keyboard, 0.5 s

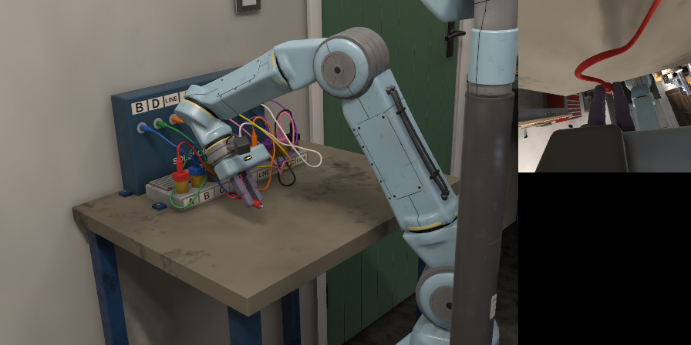R -40 444 1066, 44 81 -39, 74 -8 66, 11. Camera 504, -2 34 94, 100 5 0

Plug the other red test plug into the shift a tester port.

> d6 r77 w63 i28 e45 j2 x11
